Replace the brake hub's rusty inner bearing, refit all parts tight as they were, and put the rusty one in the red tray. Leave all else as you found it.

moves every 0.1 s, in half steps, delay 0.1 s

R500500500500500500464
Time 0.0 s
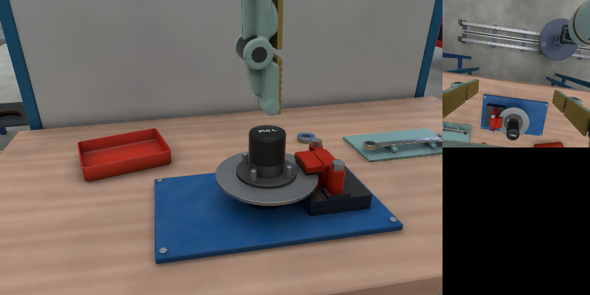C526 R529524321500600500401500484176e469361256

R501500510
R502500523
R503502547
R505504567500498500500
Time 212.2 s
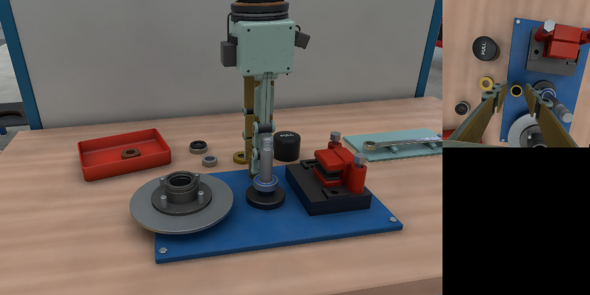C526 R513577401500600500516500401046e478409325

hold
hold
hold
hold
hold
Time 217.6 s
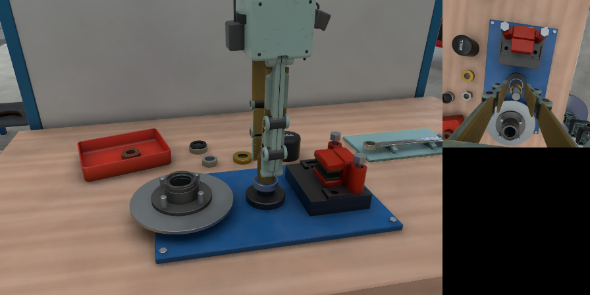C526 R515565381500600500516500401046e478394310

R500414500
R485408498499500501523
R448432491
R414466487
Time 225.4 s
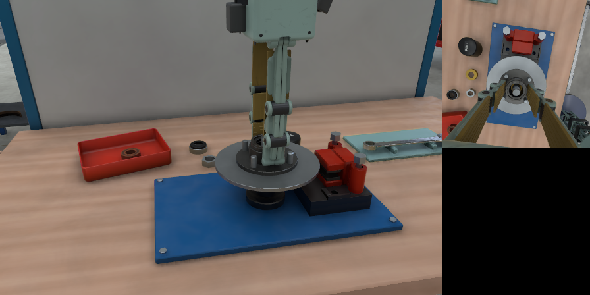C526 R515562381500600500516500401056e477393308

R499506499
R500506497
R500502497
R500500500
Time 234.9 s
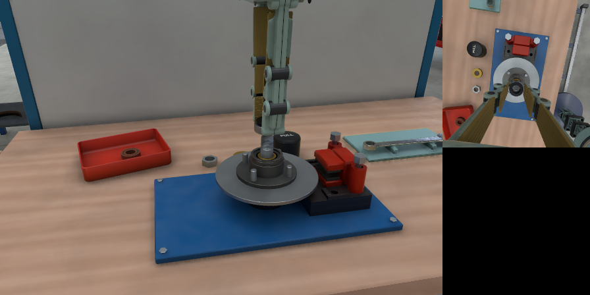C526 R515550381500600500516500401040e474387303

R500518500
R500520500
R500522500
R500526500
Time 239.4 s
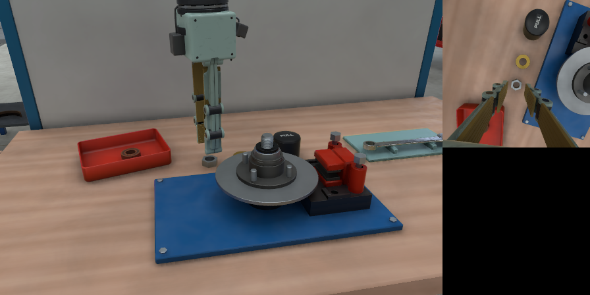C526 R490578419500600499534499406045e464415335

hold
hold
hold
R501512499
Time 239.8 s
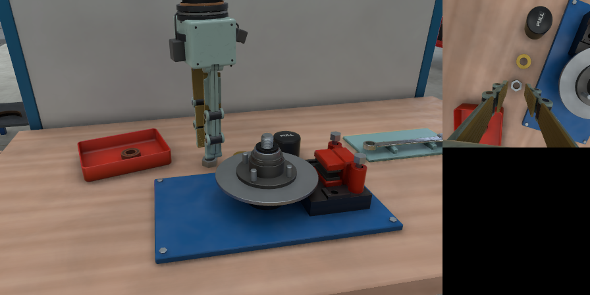C526 R490578419500600500534500406046e464415335

R501524499501498501500
R503532500
R503528500
R500518500
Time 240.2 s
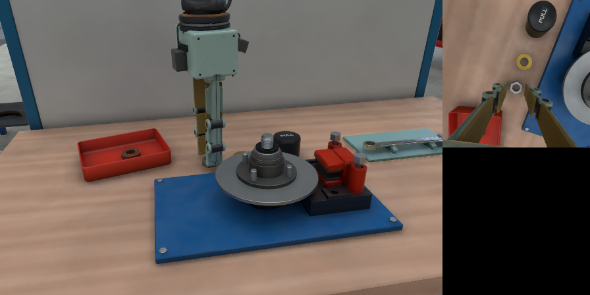C526 R490584419499600500535500406045e466418337

hold
hold
R500500500500500500460
R500500500500500500460
R500500500500500500460
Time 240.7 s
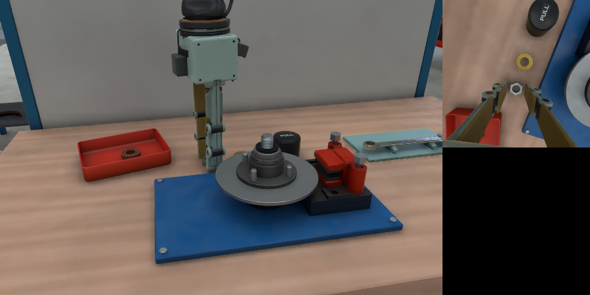C526 R490585419499600500535500406045e466419337

hold
R500500500500500500463
hold
hold
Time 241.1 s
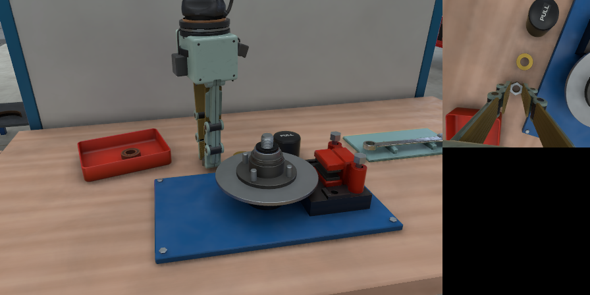C526 R490585419499600500535500406029e466418337

hold
hold
R500492500
R500484500
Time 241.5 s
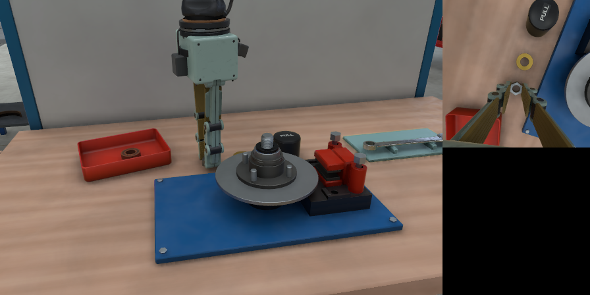C526 R490585419499600500535500406028e465418337

R501470499500494500500
R501456499500486500500
R502432496499484499500
R504414493499484499500
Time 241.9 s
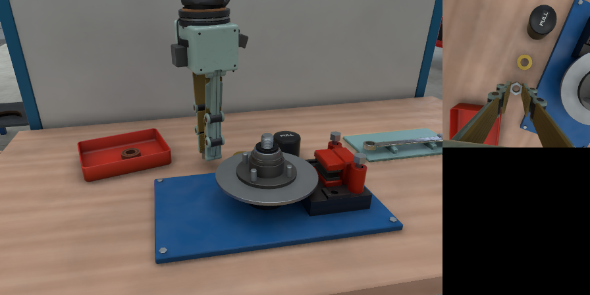C526 R490577419500600501541501409028e464412333

R510404485499484501500
R516402477499484501500
R525408463499484501500
R533418447497484500500
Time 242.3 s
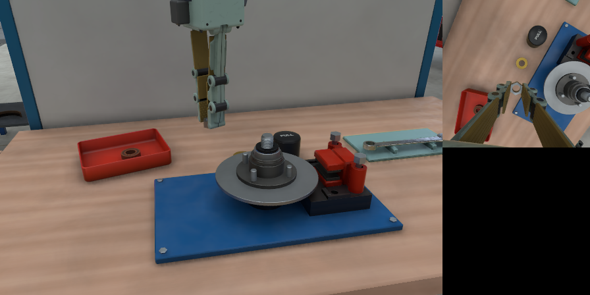C526 R493557415500600501552501414028e464400322

R543442432497484500500
R551464422497484500500
R555486416497484500500
R557496414496484501500
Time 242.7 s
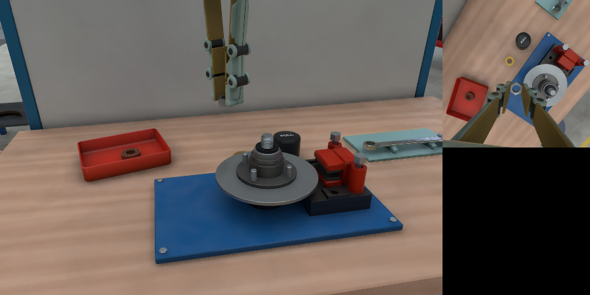C526 R503546400500600502562501422028e468390309

R554506417497484500500
R546510427497484500500
R533516450496484498500
R519520474496484498500
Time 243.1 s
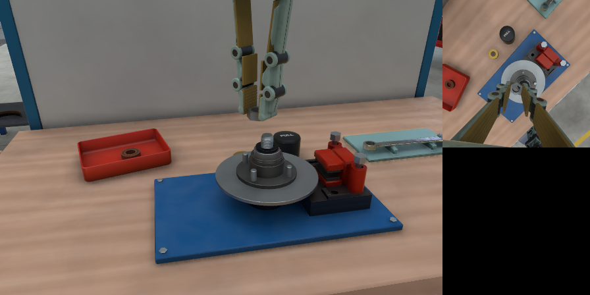C526 R513547383499600502571502430028e474386302

R507516490
hold
hold
hold
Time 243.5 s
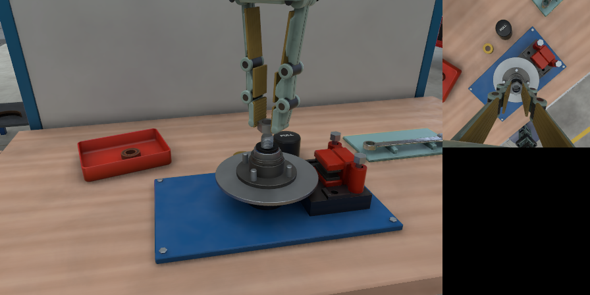C526 R515549381500600500575500434028e474387302

R499508499
R497514500
R499518501
R500516500
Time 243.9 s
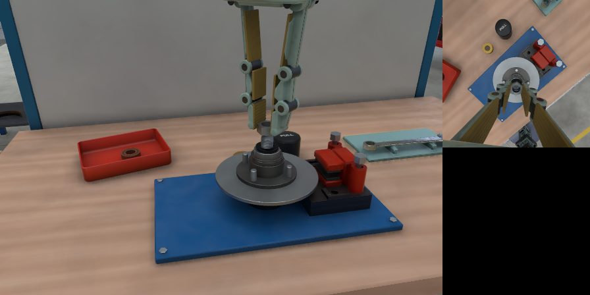C526 R515551381500600500575500434028e475388304

R500516500501500499500
R500516500
R500514500
R500510500
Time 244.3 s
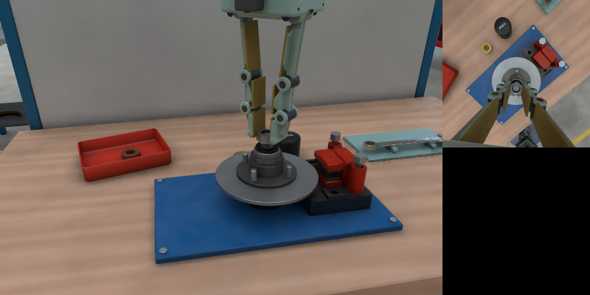C526 R515554381500600500575500434028e475389305

hold
hold
R500510500500534500500
R500510500500568500500
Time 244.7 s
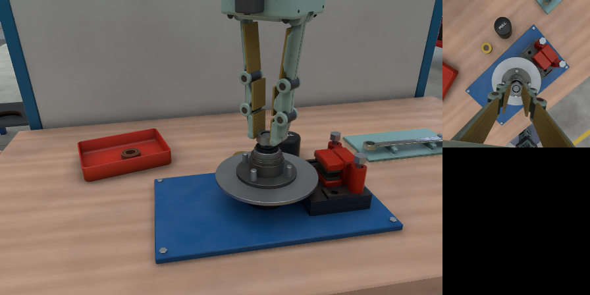C526 R515554381500600500573500432028e475389305

R500510500500582500500
R500510500500582500500
R500510500500582500500
R500510500500584500500
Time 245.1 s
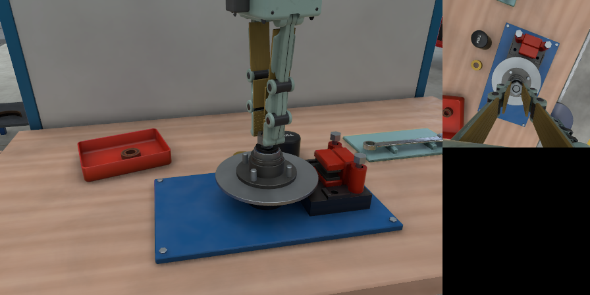C526 R515554381500600500522500402028e475389305

R500510500500584500500
R500510500500584500500
R500510500500582500500
R499510499500582500500
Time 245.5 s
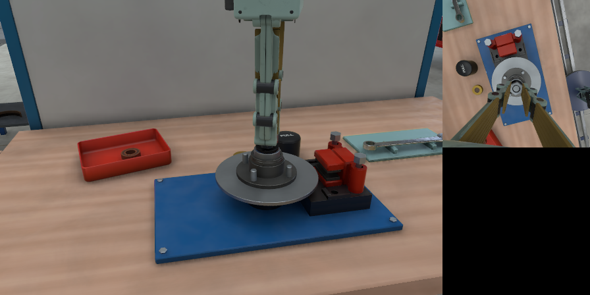C526 R515555381500600500461500408028e475389305

R500510497500584500500
R500510497500584500500
R500510497500584500500
R499510499500584500500
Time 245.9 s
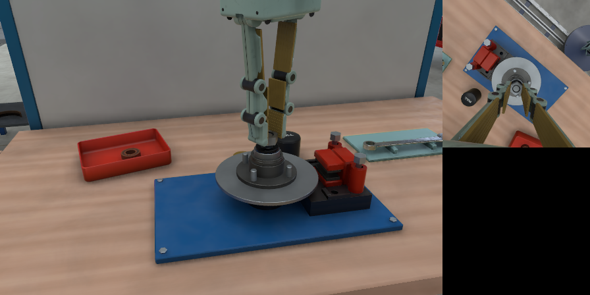C526 R515555381500600500415501448028e475389305

R499510499500582500500
R499510499500582500500
R500510497500584500500
R500510497500584500500
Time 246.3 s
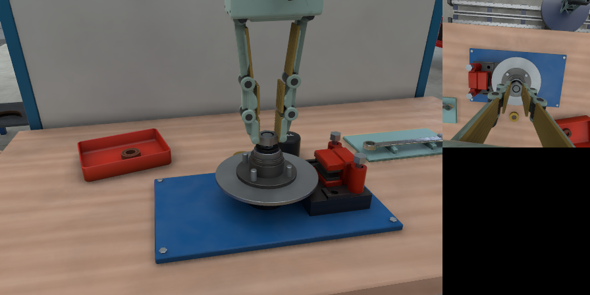C526 R515555381500600500400500506028e475389305

R500510497500582500500
R499510499500582500500
R499510499500584500500
R499510499500584500500
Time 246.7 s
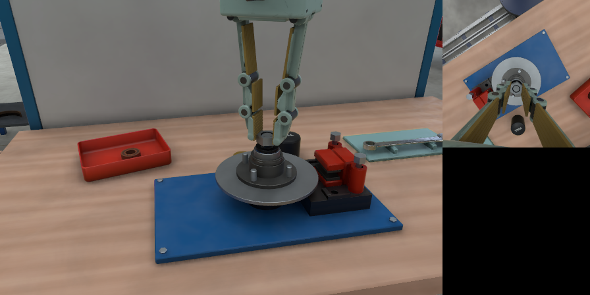C526 R515555381500600500422500563028e475389305

R500510497500584500500
R499510499500584500500
R499510499500582500500
R499510499500582500500
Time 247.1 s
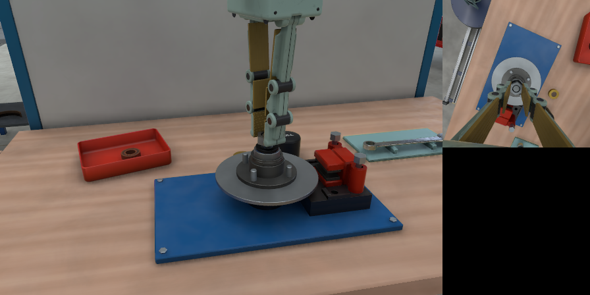C526 R515555381500600500473500596028e475389305

R499510499500584500500
R499510499500584500500
R499510499500584500500
R499510499500584500500
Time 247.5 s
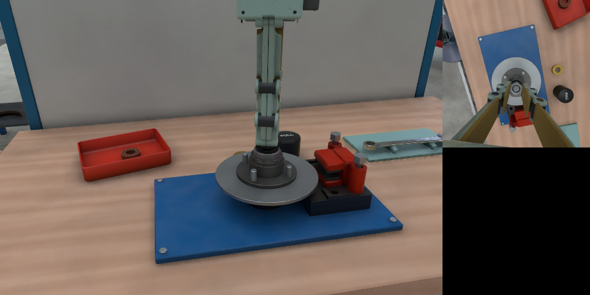C526 R515555381500600500534500594028e476389305

R499510499500584500500
R499510499500582500500
R499510499500582500500
R499510499500584500500
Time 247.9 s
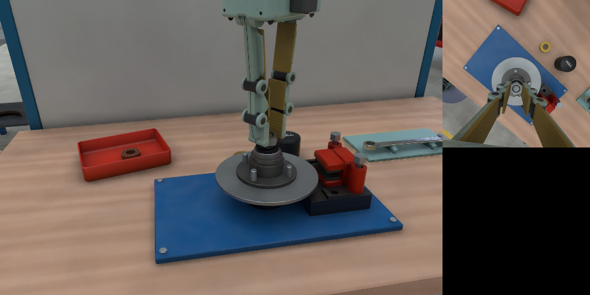C526 R515555381500600500582500557028e476389305

R499510499500584500500
R499510499500582500500
R499510499500582500500
R499510499500566500500
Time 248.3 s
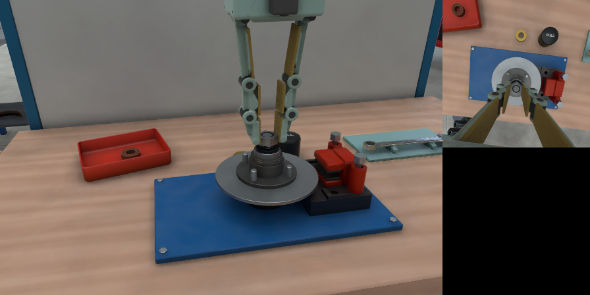C526 R515555381500600500600500499028e476389305

R499510499500532500500
R499510499500508500500
hold
hold
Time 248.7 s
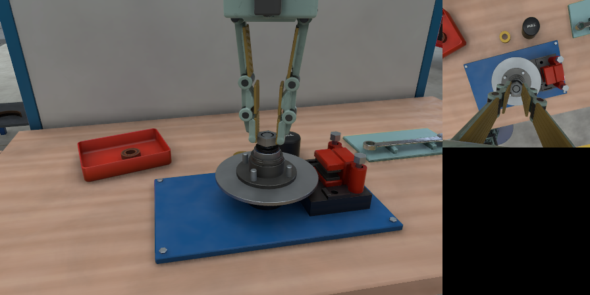C526 R515555381500600500597500477028e476389305

R500500500
hold
hold
hold
R500500500500500500514
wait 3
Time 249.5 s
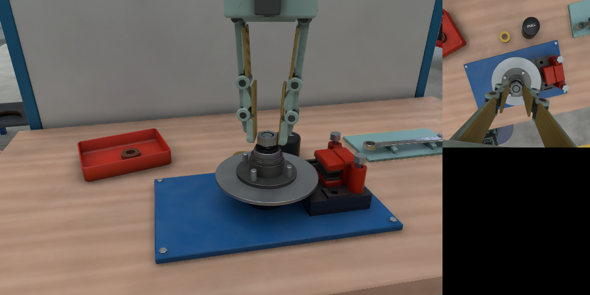C526 R515555381500600500597500477042e476389305

R500502500500488500500
R500504500500456500500
R500508500500428500500
R500506500500418500500
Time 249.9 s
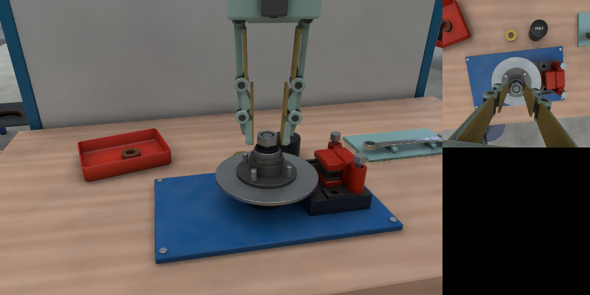C526 R515556381500600500600500507042e476389305

R500502500500418500500
R500500500500418500500
R500500500500418500500
R500500500500418500500
